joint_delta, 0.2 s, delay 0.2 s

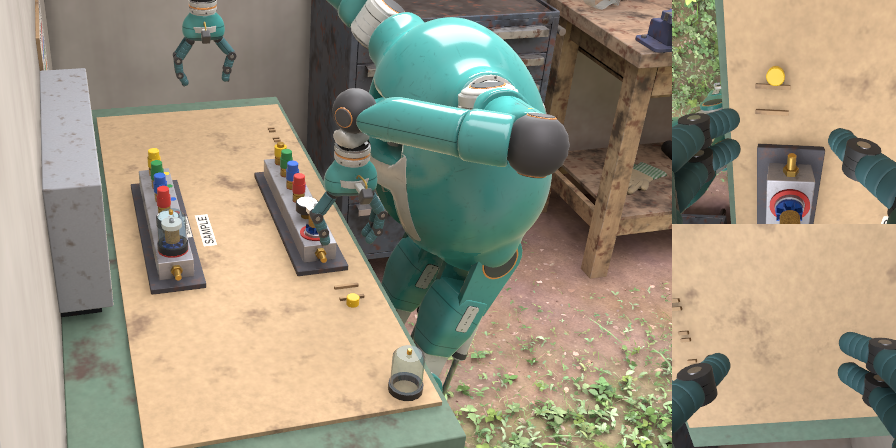R joints 131 92 -107 111 112 -86 48, 421 -336 201, 0 0 -100, 99 -14 0, 74, tips 0 -46 145, 12 45 146, -12 45 147. L joints 102 97 -77 132 -74 84 51, 344 292 145, 0 0 -100, 99 -11 0, 60, tips 0 39 146, 12 -38 147, -12 -38 147. Torso joints 458. Base. Camera 909 1496 973, -35 -78 -52, -92 39 5

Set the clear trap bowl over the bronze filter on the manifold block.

R500500500500500500500501i500501500m500501500 L427645490413498486255501t500500500i500500500m500500500 B500500500
